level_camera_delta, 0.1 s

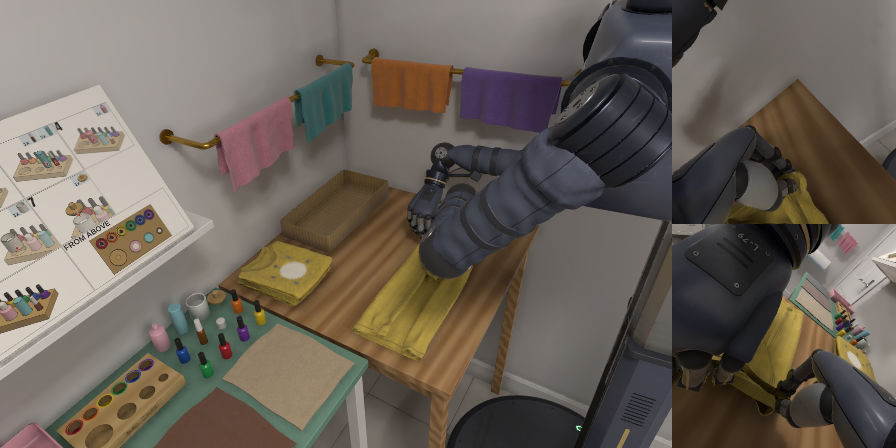R 193 801 1053, -3 100 -4, -58 -5 -81, 0, tips 17 39 125, 22 54 127, 8 52 125, -13 47 122, -28 49 109. L 311 800 993, -2 100 -3, -56 -4 -83, 0, tips 15 -35 124, 22 -50 126, 3 -49 126, -13 -47 121, -28 -49 109. Base. Camera 858, -5 58 82, 100 8 0

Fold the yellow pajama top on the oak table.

R495484495501500498500t504545473i497472486m497488493r500500500l500500500 L496484493503500498500t506457476i497524487m502514492r500500500l500500500 B500500500
